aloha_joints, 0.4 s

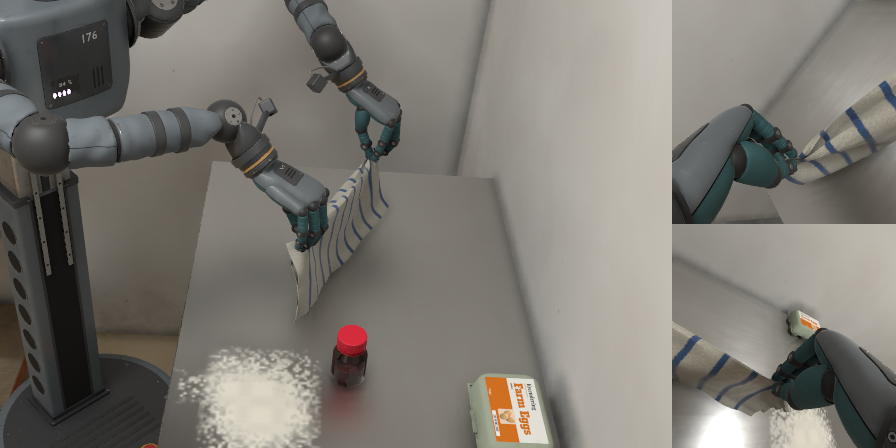R joints 91 3 -95 82 -131 61 -112, 525 135 165, 15 6 -99, 90 40 17, 0, tips 14 38 125, 21 50 125, 4 47 126, -12 47 121, -27 49 109. L joints 44 102 -61 117 54 -45 60, 392 438 123, 5 3 -100, -92 -40 -5, 0, tips 15 -36 125, 22 -49 125, 4 -49 125, -12 -47 122, -28 -49 109. Torso joints 789. Camera 1247 -625 1010, -52 59 -61, 71 70 8
[0.774, 1.781, -1.071, 2.034, 0.943, -0.787, 1.052, 0.00, 0.015, -0.036, 0.125, 0.022, -0.049, 0.125, 0.004, -0.049, 0.125, -0.012, -0.047, 0.122, -0.028, -0.049, 0.109, 1.589, 0.058, -1.662, 1.426, -2.285, 1.071, -1.961, 0.00, 0.014, 0.038, 0.125, 0.021, 0.050, 0.125, 0.004, 0.047, 0.126, -0.012, 0.047, 0.121, -0.027, 0.049, 0.109, 0.789]

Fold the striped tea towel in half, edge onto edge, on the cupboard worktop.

[0.748, 1.812, -1.136, 2.093, 0.867, -0.754, 1.152, 0.00, 0.016, -0.053, 0.119, 0.020, -0.039, 0.122, 0.005, -0.046, 0.124, -0.012, -0.046, 0.122, -0.027, -0.049, 0.109, 1.575, 0.100, -1.681, 1.535, -2.332, 1.096, -1.895, 0.00, 0.016, 0.056, 0.119, 0.020, 0.039, 0.121, 0.005, 0.042, 0.123, -0.012, 0.047, 0.121, -0.027, 0.050, 0.109, 0.789]
